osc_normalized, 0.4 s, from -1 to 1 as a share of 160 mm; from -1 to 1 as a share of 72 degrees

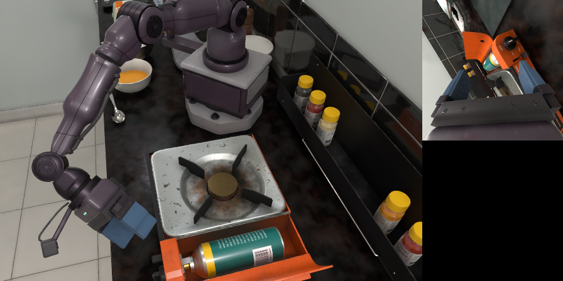R 538 111 1061, -7 81 -58, 5 -57 -82, 94. Camera 731 381 1603, -60 -35 -71, -51 86 0

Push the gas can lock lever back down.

[0.007, -0.138, 0.154, 0.000, 0.000, 0.000, -1.00]
